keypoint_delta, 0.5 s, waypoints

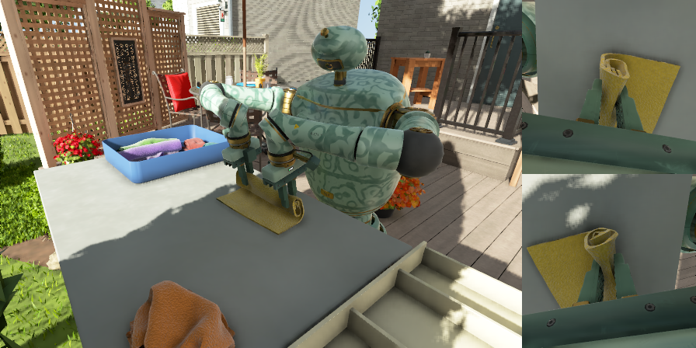R -38 380 852, 16 98 14, 70 -22 68, 15. L 78 378 711, 18 97 14, -74 22 -63, 18. Base. Camera 1232, 0 39 92, 100 -1 0

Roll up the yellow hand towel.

R469516477559481546545468534 L471514475555483545543468535 B500500500
